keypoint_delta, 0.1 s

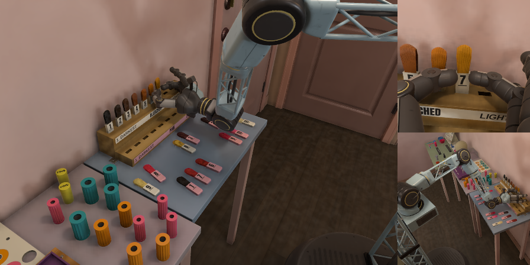R -115 546 979, -86 -3 51, 51 -8 86, 15, tips 0 -21 158, 30 97 176, 0 17 160, -30 94 176. Camera 1464, 3 60 80, 100 -5 0

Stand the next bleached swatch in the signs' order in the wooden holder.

R500505500507499513493501488t500505497i500500500m500492496r500500500
